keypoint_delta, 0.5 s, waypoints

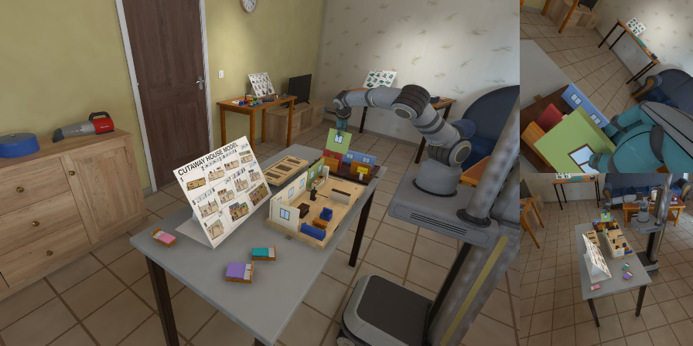R 400 407 1222, -3 100 4, 56 -1 83, 3, tips 13 31 104, 20 48 105, 5 47 105. Base. Camera 637, 1 46 89, 100 -2 0

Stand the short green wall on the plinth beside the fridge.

R497604454502499503497499496t500511496i499495498m500493496 B500500500
